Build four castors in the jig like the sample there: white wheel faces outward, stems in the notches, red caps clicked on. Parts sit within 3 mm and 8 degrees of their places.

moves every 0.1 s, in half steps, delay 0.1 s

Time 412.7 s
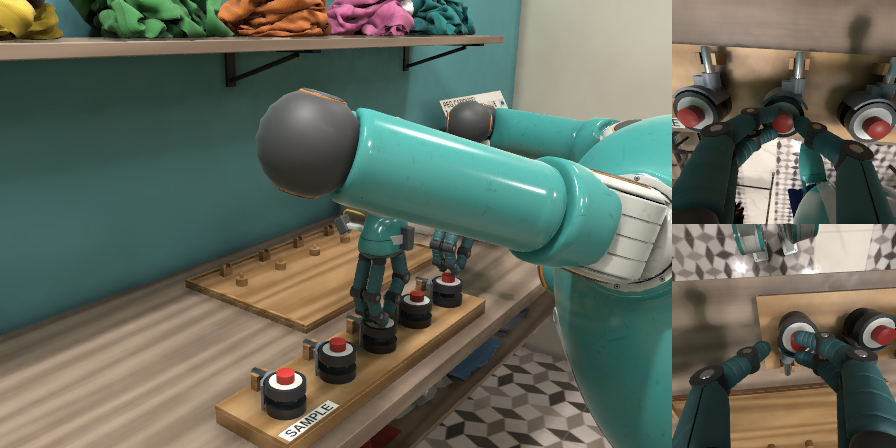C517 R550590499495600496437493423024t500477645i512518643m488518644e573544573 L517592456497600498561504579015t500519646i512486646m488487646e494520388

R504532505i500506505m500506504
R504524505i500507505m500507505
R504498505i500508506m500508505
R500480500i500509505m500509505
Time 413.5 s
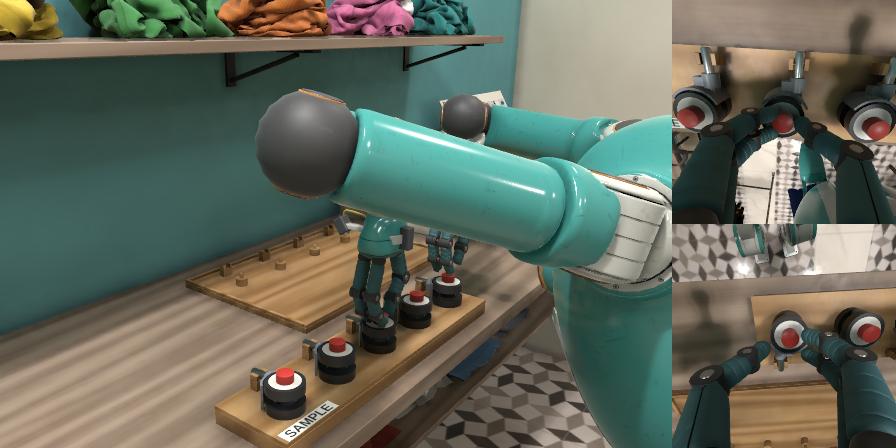C517 R548587497497600497437496423031t500477645i512525648m488525648e570542569 L517592456497600498561504579015t500519646i512486646m488487646e495520388

R500524497m500498499
R500520500
R500512500
hold
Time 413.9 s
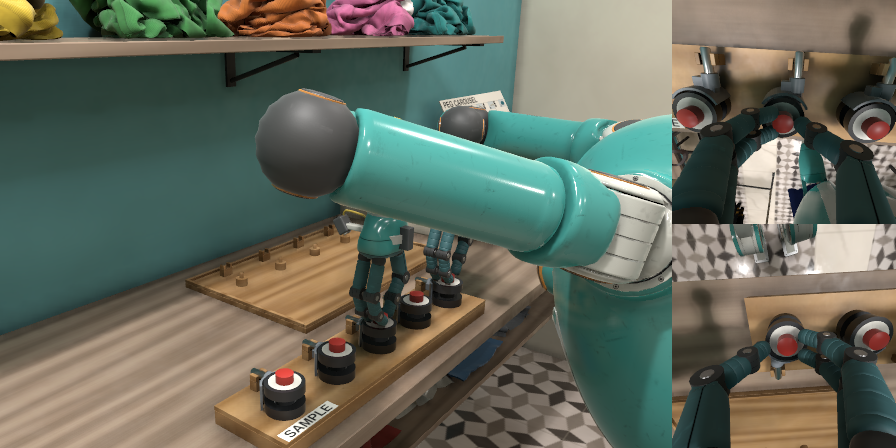C517 R548591496497600497436496423028t500477645i512523647m488522647e569545568 L517592457497600498561504579015t500519646i512486646m488487646e495520388

hold
hold
Rt500504500i500495500m500495500
Rt500505500i500494500
Rt500505500i500494500m500494500
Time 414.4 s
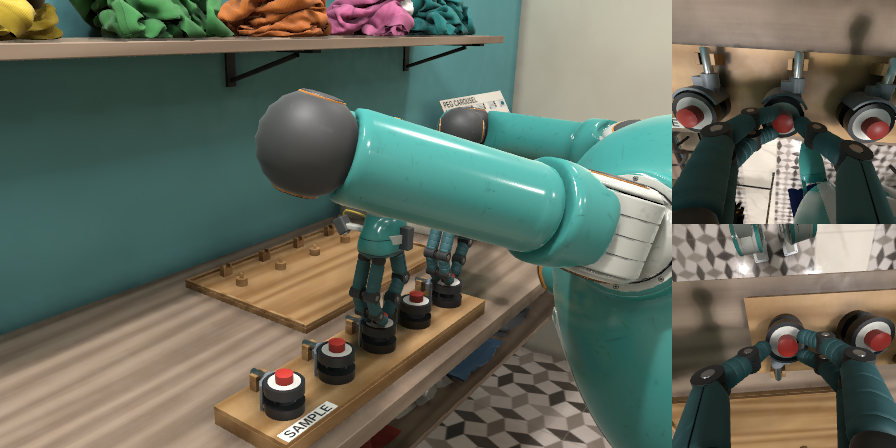C517 R548592496497600497437496423024t500479645i512520647m488520647e569545568 L516592456497600497561504579015t500519646i512486646m488487646e495520388

Rt500505500i500494500m500494500
Rt500505500i500494500m500494500
Rt500502500i500497499m500494499
R500500500t500504498i500496498m500496498
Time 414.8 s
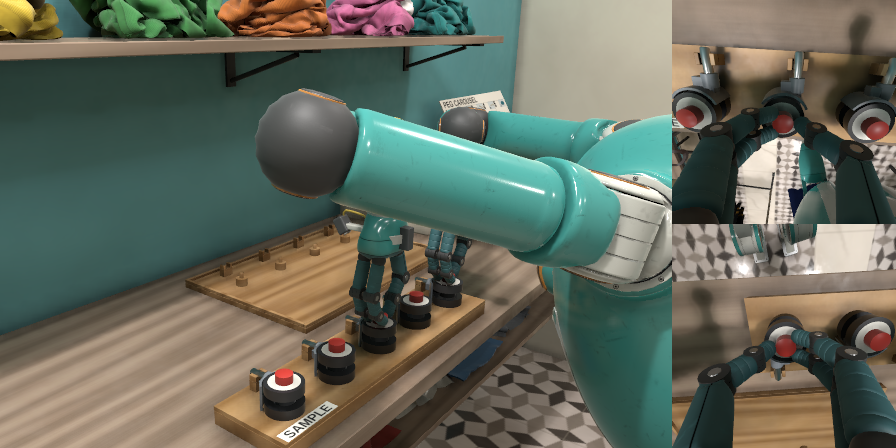C517 R548592496497600497437496423015t500483646i512516648m488515647e569545568 L516592456497600497561504579015t500519646i512486646m488487646e495520388

Rt500509496i500492497m500493497
Rt500514494i500490496m500491496
R500498500
R500494500i500490496m500490496
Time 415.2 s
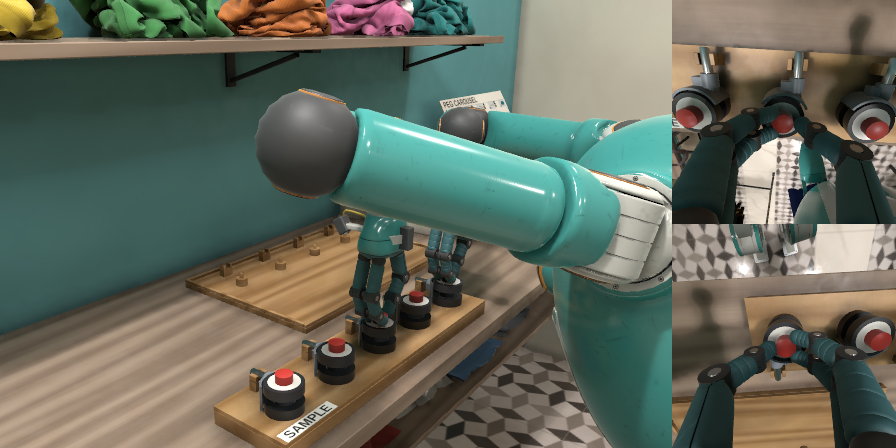C517 R548592496497600497437496423012t500485645i512514647m488514647e569545568 L517592456497600497561504579015t500519646i512486646m488487646e495520388

hold
hold
hold
R500502500
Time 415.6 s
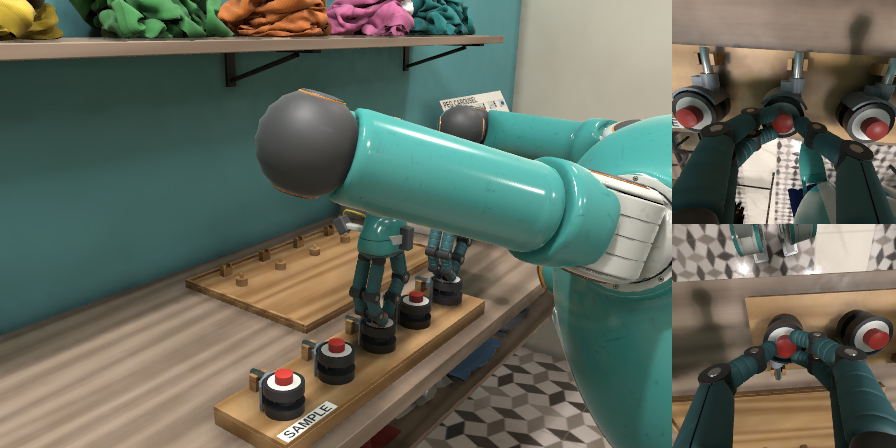C517 R548591496497600497437496423012t500485645i512514646m488514646e569544568 L516592456497600497561504579015t500519646i512487646m488487646e495520388

R500506500
hold
hold
hold
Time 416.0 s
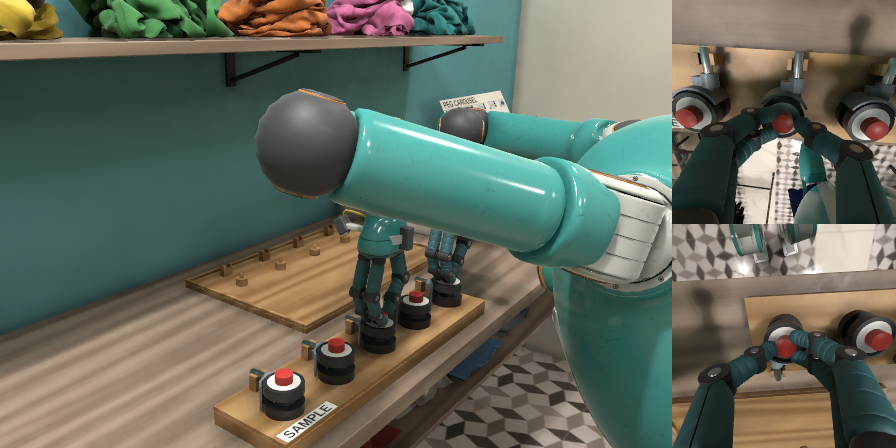C517 R548592496497600497437496423012t500485645i512514646m488514646e569545568 L516592456497600497561504579015t500519646i512487646m488487646e495520388

Rt500506497i500495498m500495498 Lt500493498i500504499m500504499
R500498500t500501500i500499500m500499500 L500498500t500500501i500501500m500501500
R500496500t500499500i500502500m500501500 Lt500502500i500498500m500498500
R500494500t500498500i500503500m500503500 L500496500t500503500i500497500m500497500
R500488500t500497500i500504500m500504500 L500488500t500504499i500496500m500496500
R500476500t500492500i500509500m500509500 L500476500t500507499i500491500m500490500
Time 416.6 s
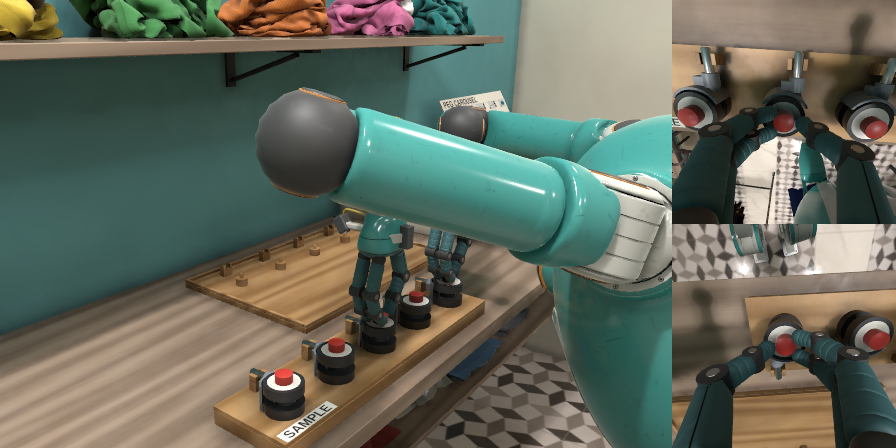C517 R548591496497600497437496423017t500482645i512516647m488516647e569545568 L517591456497600497561504579020t500522646i512484646m488485646e495520388

R500454500t500484500i500516500m500516500 L500454500t500514499i500483500m500482500
R499432502t500479500i500521500m500521500 L499430502t500518500i500478500m500478500e515466494
R499416502 L499414502e519460492
R499408502e508426493 L499408502t500507500i500490500m500490500e518464493
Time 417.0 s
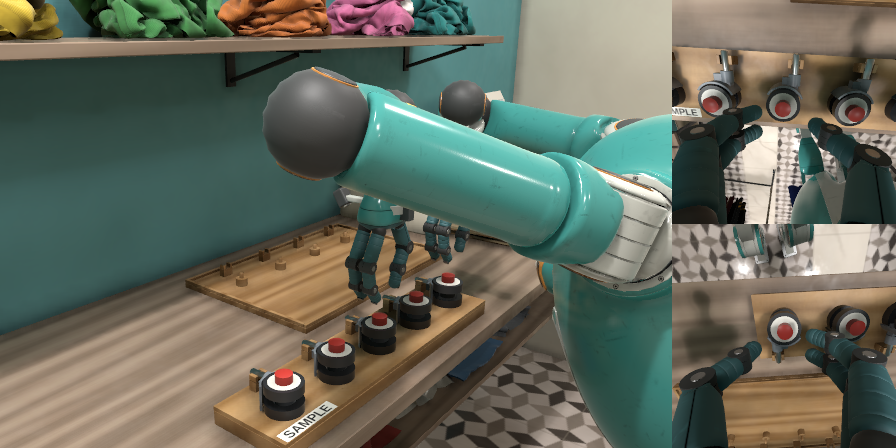C517 R548581496497600497437496423046t500468646i512531647m488530647e569539568 L516581456497600497561504579048t500534645i512470646m488470646e497515387

R500412500e515416494 L500412500e515470497
R500422500e513434493 L500422500e513474500
R500446500m500501500 L498444499e510482500
R498466499 L497466500
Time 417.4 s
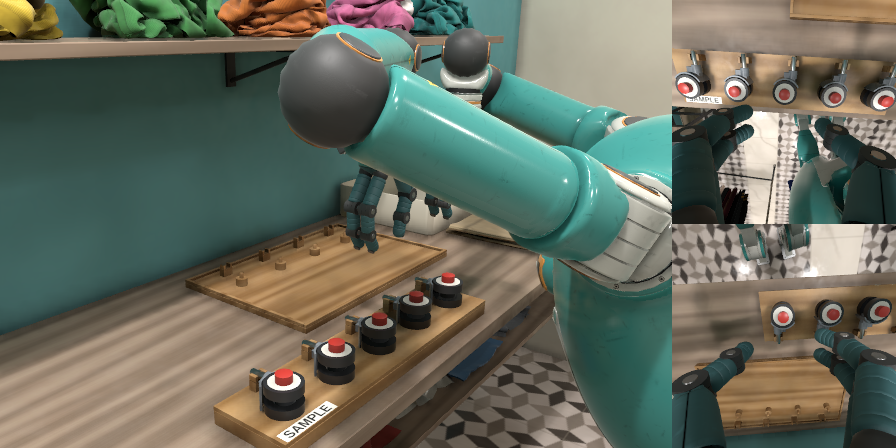C517 R548561496497600496437495423064t500459646i512540647m488540647e571523566 L517560456497600498561504579064t500541645i512460646m488460646e500508385

R498484499 L499484502
R500494500
hold
hold
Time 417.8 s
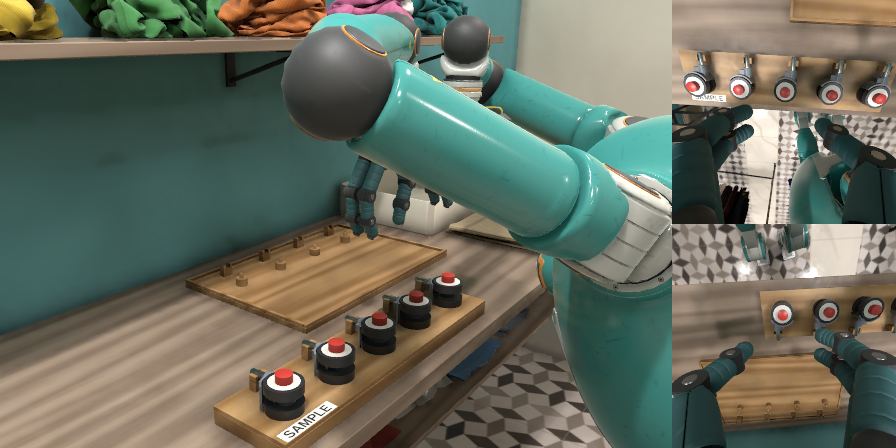C517 R548557496497600496437496423064t500459646i512540647m488540647e571521566 L516557456497600497561504579064t500541645i512460646m488460646e501507386

hold
hold
hold
hold
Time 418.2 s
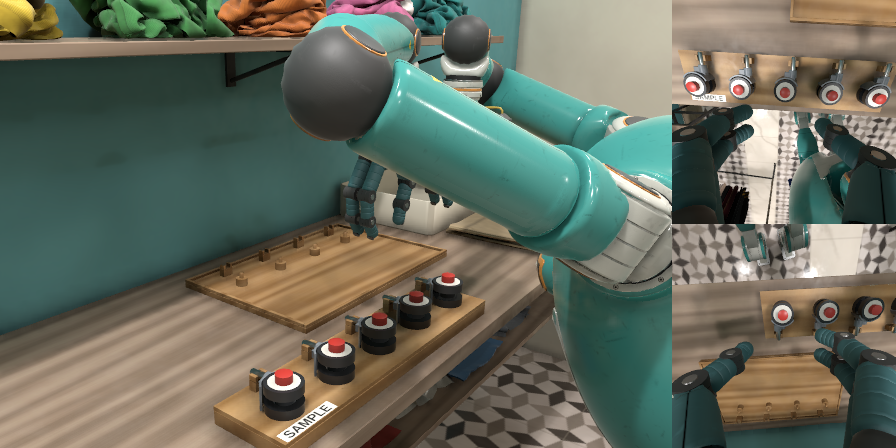C517 R548557496497600497437496423064t500459646i512540647m488540647e571521566 L516557457497600497561504579064t500541645i512460646m488460646e501507386

hold
hold
hold
hold
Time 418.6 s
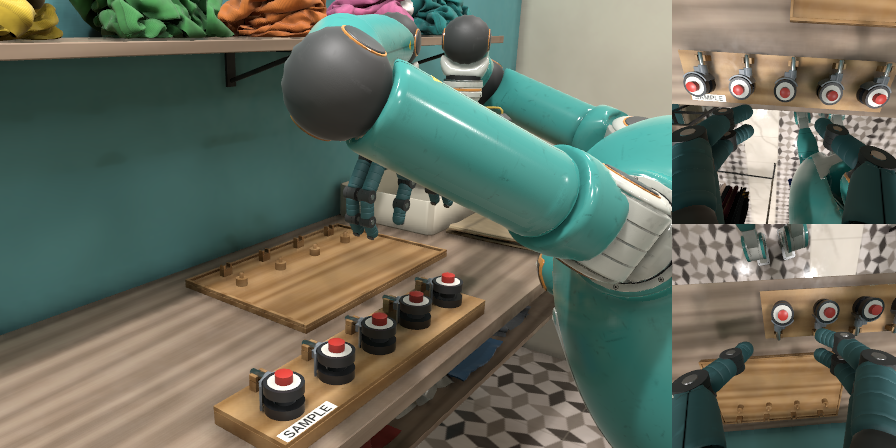C517 R548557496497600497437496423064t500459646i512540647m488540647e571521566 L516557457497600497561504579064t500541645i512460646m488460646e501507386

done
